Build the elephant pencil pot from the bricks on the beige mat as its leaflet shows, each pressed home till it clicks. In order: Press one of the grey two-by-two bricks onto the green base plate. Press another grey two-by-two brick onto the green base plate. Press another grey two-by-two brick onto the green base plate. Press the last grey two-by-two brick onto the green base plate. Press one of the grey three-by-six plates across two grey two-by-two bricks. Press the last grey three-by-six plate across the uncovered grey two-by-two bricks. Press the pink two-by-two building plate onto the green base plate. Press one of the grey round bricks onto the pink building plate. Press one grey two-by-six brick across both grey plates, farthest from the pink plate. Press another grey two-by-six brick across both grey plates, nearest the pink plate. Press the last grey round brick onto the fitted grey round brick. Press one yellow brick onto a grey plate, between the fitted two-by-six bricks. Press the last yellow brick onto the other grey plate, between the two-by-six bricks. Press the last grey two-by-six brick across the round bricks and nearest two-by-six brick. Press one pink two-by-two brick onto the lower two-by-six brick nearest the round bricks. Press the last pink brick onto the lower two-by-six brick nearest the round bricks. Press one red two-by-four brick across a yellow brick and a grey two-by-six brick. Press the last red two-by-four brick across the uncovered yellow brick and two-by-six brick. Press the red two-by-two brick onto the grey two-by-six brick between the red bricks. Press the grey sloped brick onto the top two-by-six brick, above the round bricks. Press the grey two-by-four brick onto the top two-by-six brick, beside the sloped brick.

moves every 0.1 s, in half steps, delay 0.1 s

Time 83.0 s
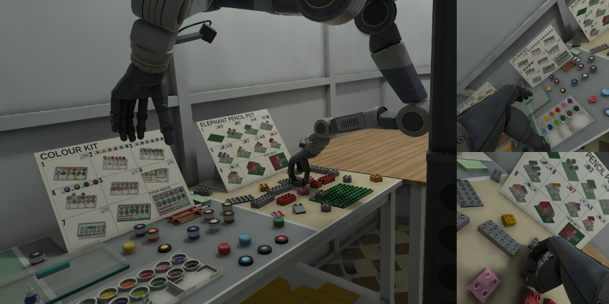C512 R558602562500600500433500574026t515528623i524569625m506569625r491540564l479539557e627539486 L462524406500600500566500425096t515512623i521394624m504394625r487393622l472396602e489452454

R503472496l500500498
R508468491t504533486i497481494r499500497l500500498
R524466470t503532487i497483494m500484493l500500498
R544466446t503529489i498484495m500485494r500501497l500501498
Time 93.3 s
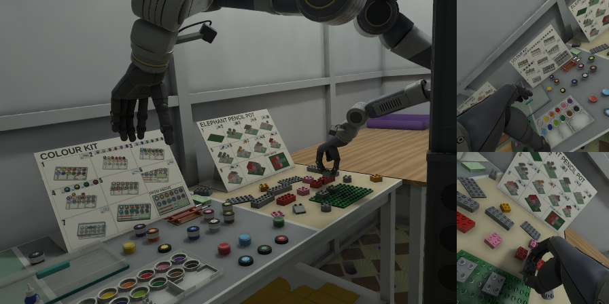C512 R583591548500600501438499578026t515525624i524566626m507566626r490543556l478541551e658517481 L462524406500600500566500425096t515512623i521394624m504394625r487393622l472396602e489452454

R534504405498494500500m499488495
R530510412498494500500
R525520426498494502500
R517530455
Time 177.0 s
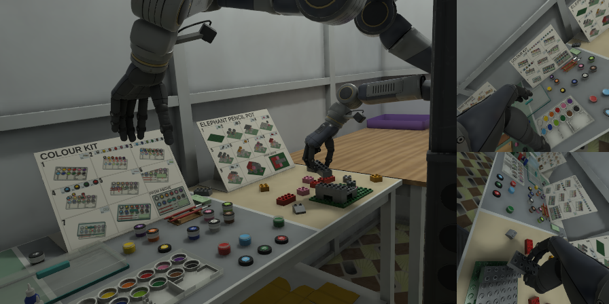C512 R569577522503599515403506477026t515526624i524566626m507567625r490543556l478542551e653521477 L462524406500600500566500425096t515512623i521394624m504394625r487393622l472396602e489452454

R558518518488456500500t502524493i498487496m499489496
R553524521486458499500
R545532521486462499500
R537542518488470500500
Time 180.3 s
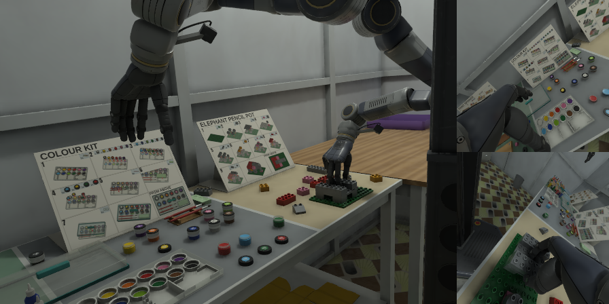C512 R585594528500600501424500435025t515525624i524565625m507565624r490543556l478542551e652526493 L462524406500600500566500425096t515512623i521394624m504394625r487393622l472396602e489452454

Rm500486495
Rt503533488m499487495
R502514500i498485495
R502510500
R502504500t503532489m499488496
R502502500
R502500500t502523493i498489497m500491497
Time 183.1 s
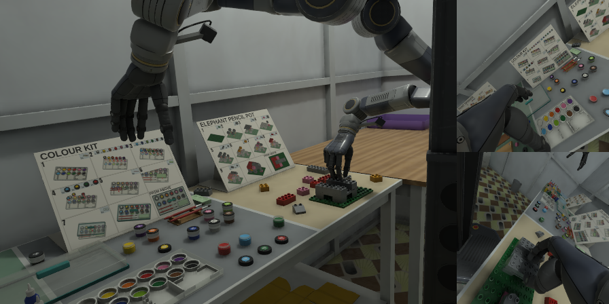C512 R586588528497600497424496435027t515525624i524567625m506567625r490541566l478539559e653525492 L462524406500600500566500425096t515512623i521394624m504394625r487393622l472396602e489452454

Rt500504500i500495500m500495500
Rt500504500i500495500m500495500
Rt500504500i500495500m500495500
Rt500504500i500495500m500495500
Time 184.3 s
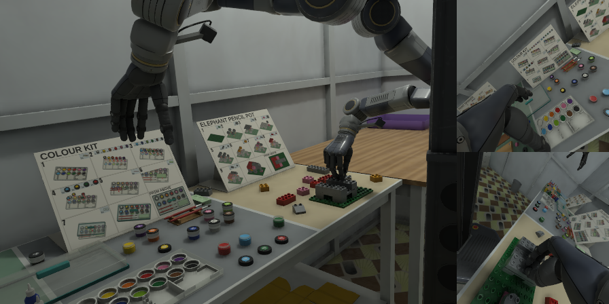C512 R586589528496600497424495435002t515537624i524553625m506555625r490541566l478539559e653525492 L462524406500600500566500425096t515512623i521394624m504394625r487393622l472396602e489452454

R504534501i500503501m501502501
R505538503i500503501
R505542503t500501500i501504502
R505540505i501507503m500505503
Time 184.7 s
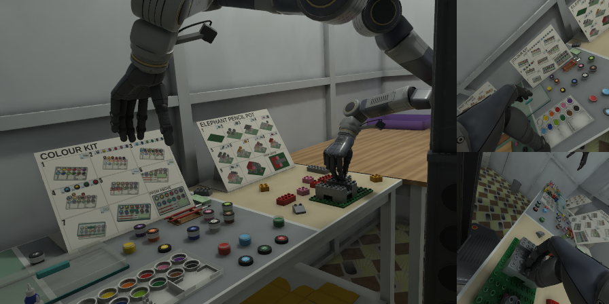C512 R586590527496600497425495435002t515535625i523551623m506552623r490541566l478539559e652525492 L463525405500600500566500425096t515512623i521394624m504394625r487393622l472396602e489452454

Rt500504499i502508503
R501502504500500500500t501504499i502510503m500507503
Rt501505499i502511504m501508504 L501498506
hold
Ri500498500m500502502
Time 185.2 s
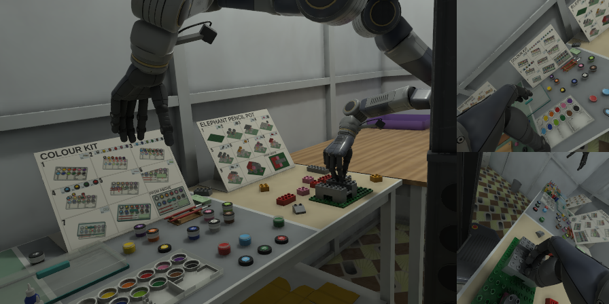C512 R586590528496600497425495435007t516537624i524560626m506557625r490541566l478539559e652526492 L462525406500600500566500425096t515512623i521394624m504394625r487393622l472396602e489453454

Ri499495498m500502501
R502504498t499498499i499500498m500507501
R504498501500500498500t499497499m500508501
R505486503499502496500t499493499i500506500m500511501
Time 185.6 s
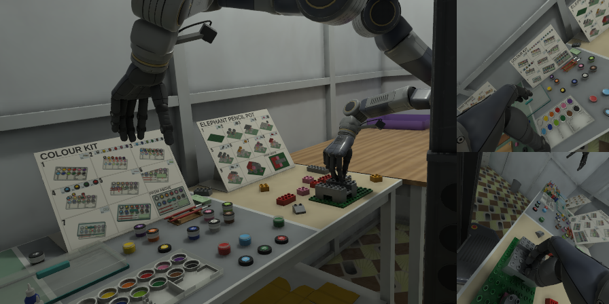C512 R586590528495600497424495435006t516537624i524558625m506557625r490541566l478539559e652526492 L462524406500600500566500425096t515512623i521394624m504394625r487393622l472396602e489453454

R507464507500508498500t500486500i500513500m500517500
R511458517500520500500t500484500i500515500
R519472528500534498500m500508499
R523490539500544498500t500493501
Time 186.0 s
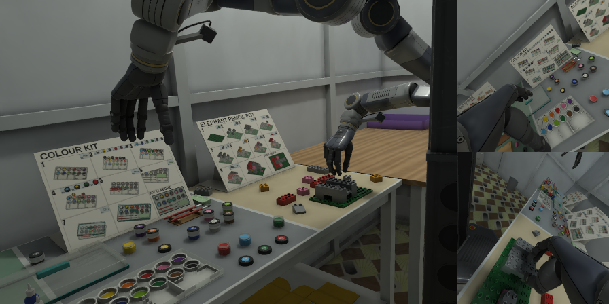C512 R587584530497600497420496441034t515524624i524571625m506575626r490541566l478539559e653524490 L462524406500600500566500425096t515512623i521394624m504394625r487393622l472396602e489452454

R523500546500548498500
R521504547502550498500
R521504545502550498500
R524504544500548500500
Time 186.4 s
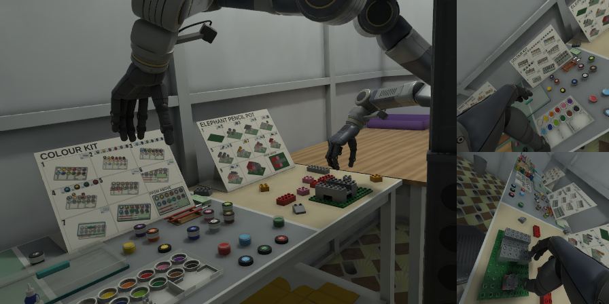C512 R592583540498600499404498472045t515517625i524576625m506577625r490541566l478539559e651525484 L462524406500600500566500425096t515512623i521394624m504394625r487393622l472396602e489452454

R523504546500548498500
R523504546500548498500
R521504545500548498500
R521506545500548498500
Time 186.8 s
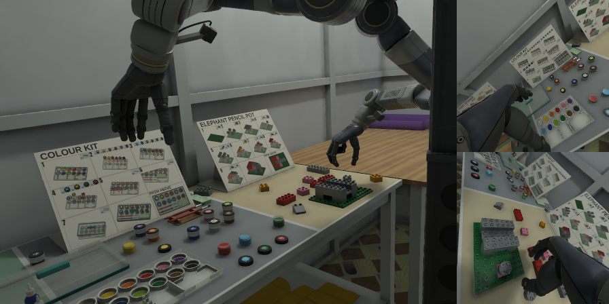C512 R597584550498600499400498509045t515517625i524576625m506577625r490541566l478539559e646528479 L462524406500600500566500425096t515512623i521394624m504394625r487393622l472396602e489452454

R523508546502548498500
R522516543502546498500e477510491
R519530537500540498500
R513538525500530500500
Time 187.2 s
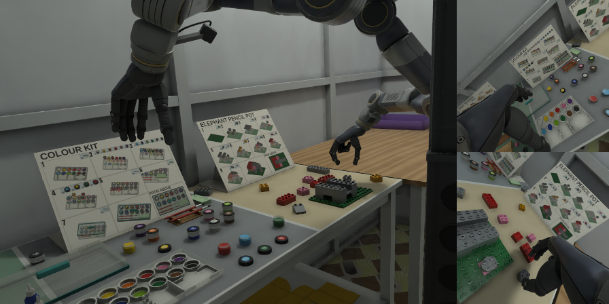C512 R601586560500600500410500544045t515517625i524576625m506577625r490541566l478539559e640530477 L462524406500600500566500425096t515512623i521394624m504394625r487393622l472396602e489452454

R506542511
R502534502
R502516498500500498500
hold
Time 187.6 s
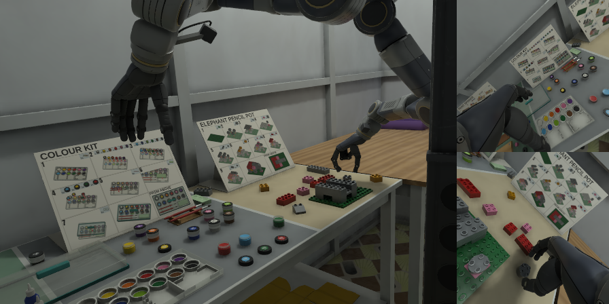C512 R603595564500600500417500556045t515517625i524576625m506577625r490541566l478539559e637533477 L462525406500600500566500425096t515512623i521394624m504394625r487393622l472396602e489452454

hold
hold
R502516498
R502532498
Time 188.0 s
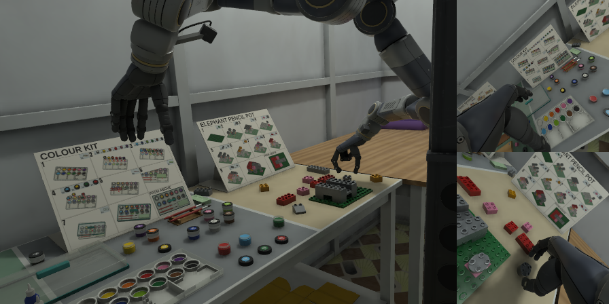C512 R603595564500600500417500556045t515517625i524576625m506577625r490541566l478539559e637533477 L462524406500600500566500425096t515512623i521394624m504394625r487393622l472396602e489452454

R502534500
R502528498t500507499i500497500m500496500
R502516498502502500500t500513499i500489500m500489500
Rt500512500m500489501
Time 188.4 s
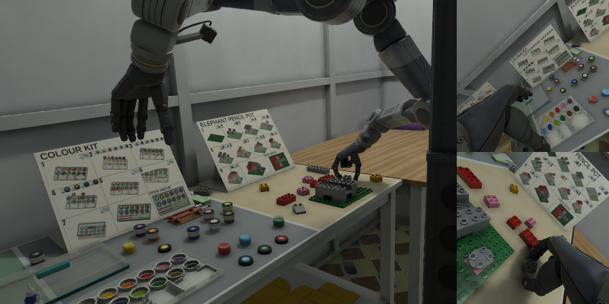C512 R603602564500600500417500556039t515520624i524574625m506575625r490541566l478539559e635534478 L462524406500600500566500425096t515512623i521394624m504394625r487393622l472396602e489452454

R502498498t500504500i500491500m500494500
Rt500499500i500501500m500500499
Rt501514496i499496499m500494497r500500499l501500499
Rt503528490i498490496m499489495r500500497l501500497
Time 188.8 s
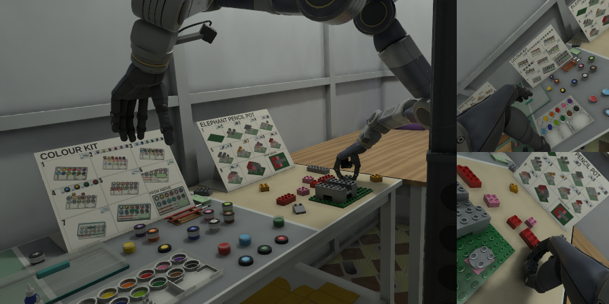C512 R603602564500600500417500556028t515525625i524567625m506568625r490541566l478539559e635533478 L462525406500600500566500425096t515512623i521394624m504394625r487393622l472396602e489452454

Rt504535486i498484495m499484494
Rt504533486i498483494m499483493r500500497
Rt504533486i498481494m500482493r500500497l501501497
hold
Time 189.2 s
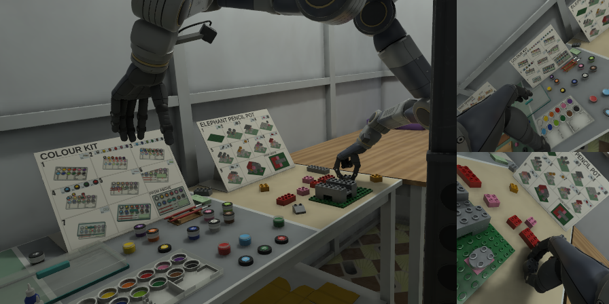C512 R603602564500600500417500556023t515529624i524567625m506568625r490540562l479539556e635533478 L462525406500600500566500425096t515512623i521394624m504394625r487393622l472396602e489452454

R502490498t503531487i497483494r500500497
R502480500t503529488i497485495m499484494r500500497l500500498
R502468500t503527490i497486496m499486495l500500498
R498452500498500500500t503525491i498487496m499487495r500501497
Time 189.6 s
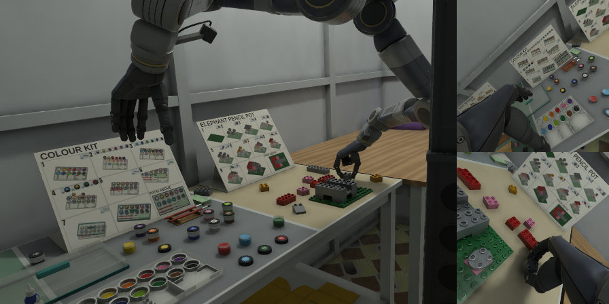C512 R603599564500600500417500556024t515529624i524567625m507568625r490540559l479540553e636533477 L462525406500600500566500425096t515512623i521394624m504394625r487393622l472396602e489452454

R481432502490502498500t503524492i498488497l500501499
R460418504481504494500t502523492l500501499
R439422498478504487500t502522493m500488496r499501499
R426438485481506482500i498488497l500501499
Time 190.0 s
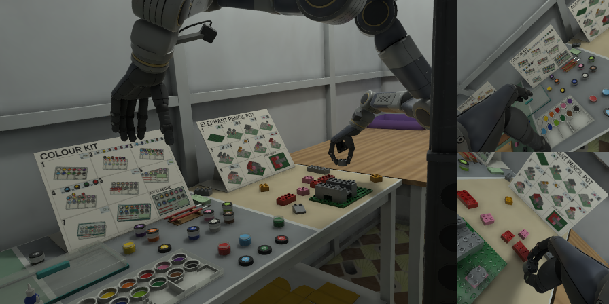C512 R597584564504600491419508558024t515528624i524567625m506568625r490541557l479541552e636534480 L463524406500600500566500425096t515512623i521394624m504394625r487393622l472396602e489452454

R429464467494514478500t502521493r500501499
R444484454508522479500
R475498450520528490500
R508508449524528501500e573436431
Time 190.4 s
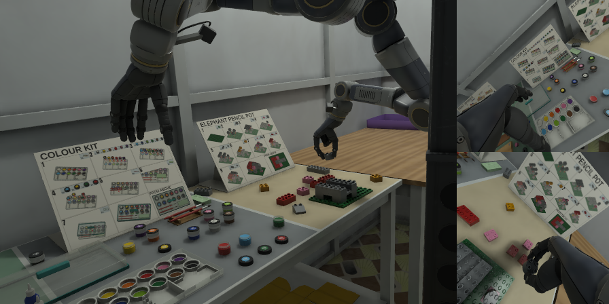C512 R584577557517598489429520567024t515528624i524567625m507567625r490542556l478541551e635535484 L462525406500600500566500425096t515512623i521394624m504394625r487393622l472396602e489452454

R541520439518516514500e582406417
R561528431510504522500e582386419
R564536435504498521500e575388450
R555544452503496517500
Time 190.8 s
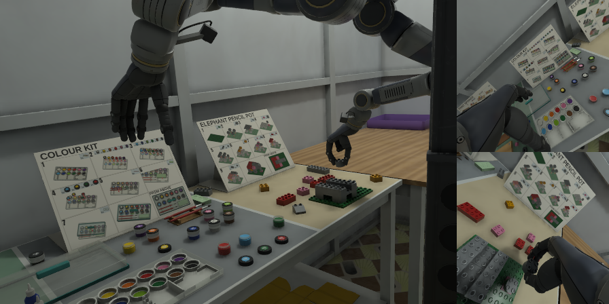C512 R593582544506600499435505575024t515528624i524567625m507567625r490542556l478541551e652516467 L463525406500600500566500425096t515512623i521394624m504394625r487393622l472396602e489452454

R533546476502498511500
R514544493
R502526498
R500508500
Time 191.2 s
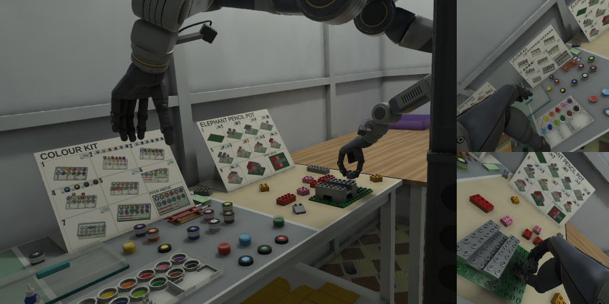C512 R598592539500600500433500575024t515528624i524567625m507567625r490542556l478541551e661505467 L462524406500600500566500425096t515512623i521394624m504394625r487393622l472396602e489452454

hold
hold
hold
hold
hold
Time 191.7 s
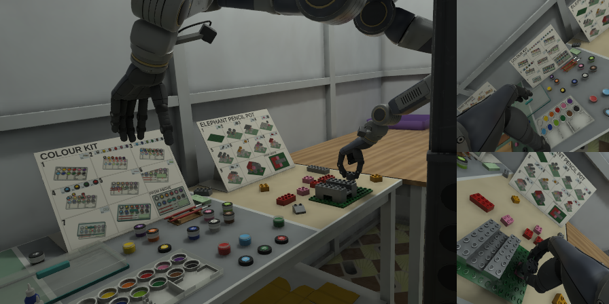C512 R598592539500600500433500575024t515528624i524567625m507567625r490542556l478541551e660505467 L462525406500600500566500425096t515512623i521394624m504394625r487393622l472396602e489452454

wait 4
R502502498500502500500
R501506496500502502500
R501506496500502502500
R502504498
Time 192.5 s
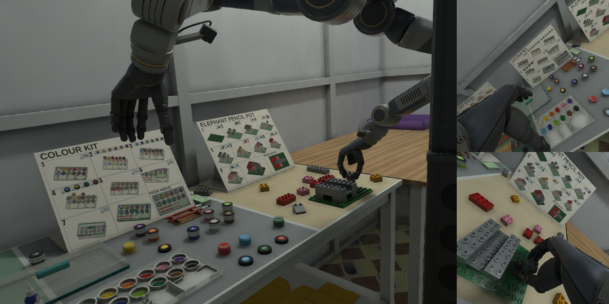C512 R598593539499600500434500575024t515528624i524567625m507567625r490542556l478541551e660506467 L462525406500600500566500425096t515512623i521394624m504394625r487393622l472396602e489452454

R502504498
R500506498
R500512498
R502518498
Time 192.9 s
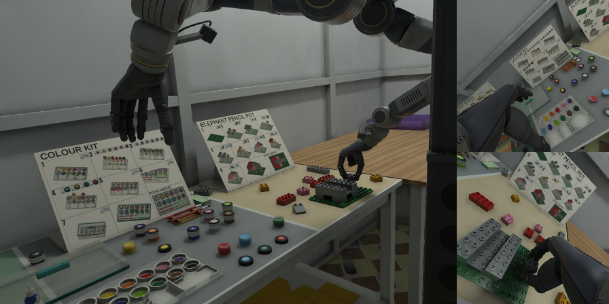C512 R598594539499600500434499575024t515528624i524567625m507567625r490542556l478541551e660506467 L462525406500600500566500425096t515512623i521394624m504394625r487393622l472396602e489452454

R502522498
R502522498t502523492r499501500
R502520498t502526491i499489496
Rt503528490i498488496m499487496
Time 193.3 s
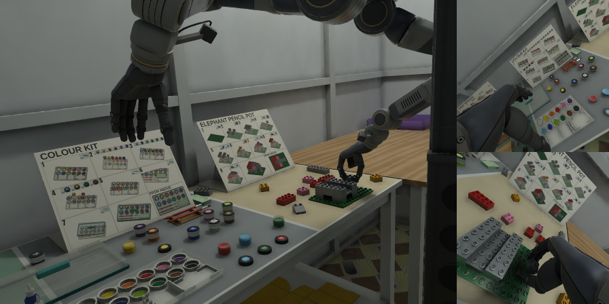C512 R598595539499600501434498576024t514527624i523565625m506566624r490543556l478541551e659507467 L463525406500600500566500425096t515512623i521394624m504394625r487393622l472396602e489452454

Rt504530489i498487496m499487495
Rt504532488m499486495
Ri498486496
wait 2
R504512499t504530489i498487496m500487495
R504506499t504529490i498488496m500487496
R504504499
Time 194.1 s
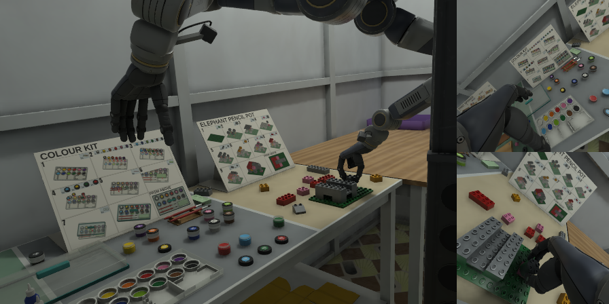C512 R598595539499600501434499575023t514527624i523565625m505566624r490543556l478541551e659507467 L463525406500600500566500425096t515512623i521394624m504394625r487393622l472396602e489452454

R504502499t503527491m500488496
R502494498t503526491i499488497
R502488498t503525492i499489497
R502488500t503524492
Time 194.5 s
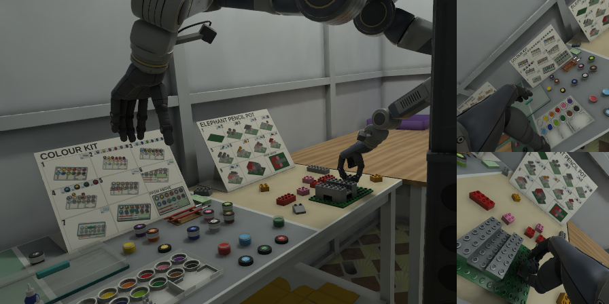C512 R598595538499600500434500575024t515527624i523566625m505567625r490543556l478541551e660507467 L462525406500600500566500425096t515512623i521394624m504394625r487393622l472396602e489452454

Rm500489496
Rt502523493i498490497
Rt502522493
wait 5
R502498498495500503500
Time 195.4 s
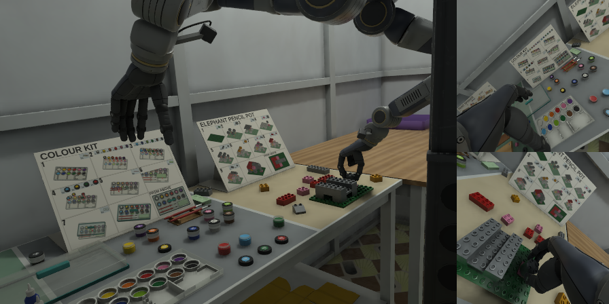C512 R598594539499600500434499575024t515527624i523566625m505567625r490543556l478541551e660506467 L462524406500600500566500425096t515512623i521394624m504394625r487393622l472396602e489452454

R502498498493500505500
R502502500
R502506500498502502500
R502510498
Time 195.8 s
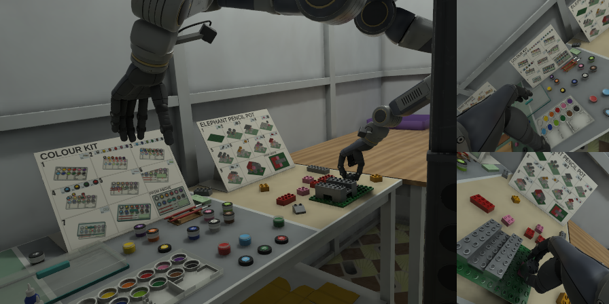C512 R598594538497600497434501575024t515527624i523566625m505567625r490543556l478541551e662505470 L462524406500600500566500425096t515512623i521394624m504394625r487393622l472396602e489452454

R502516498
R502516498
R502518498
R502518498t502525491i499489496m501489496
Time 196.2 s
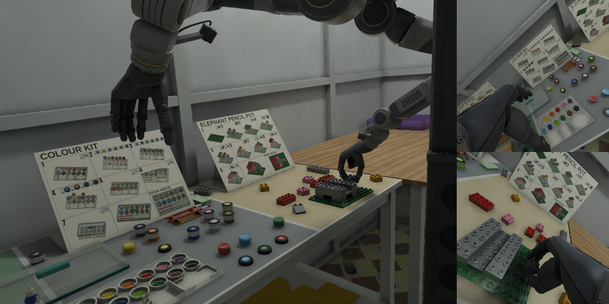C512 R598595539497600497435500576024t515527624i523565625m505566624r490543556l478541551e662506471 L462524406500600500566500425096t515512623i521394624m504394625r487393622l472396602e489452454

Rt503528490i499489496m501488496
Rt503530489i498488496
Rt504532488i498487496m499486495
Rt504533487i498486496
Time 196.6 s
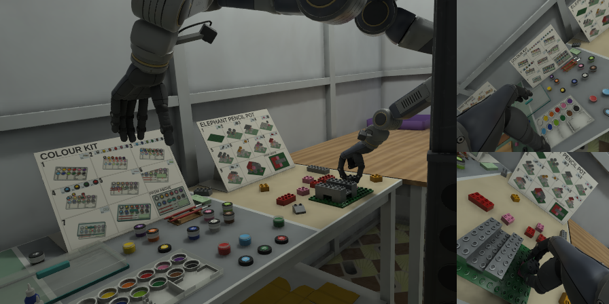C512 R598596539497600497435500576023t515527624i524565624m506566624r490543556l478541551e662506471 L463525406500600500566500425096t515512623i521394624m504394625r487393622l472396602e489452454

hold
Rt504532488i498487496
R502510498
R502506498t503530489i498488496m501487496
R502504498t503528490m501488496
R502500498t503527491i498489497
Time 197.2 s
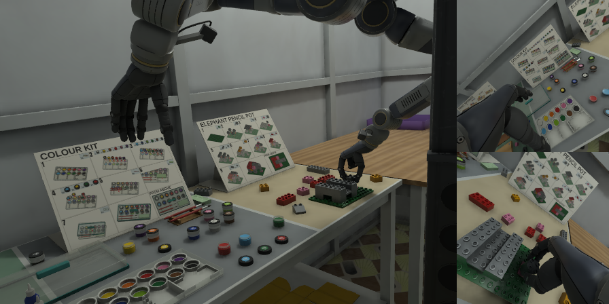C512 R598596539497600497435500576023t515527624i524565625m506566624r490543556l478541551e662506471 L462525406500600500566500425096t515512623i521394624m504394625r487393622l472396602e489452454

R500494498t503526491m500488496
R500486498i498490497
R502486498t502524492m499489496
hold
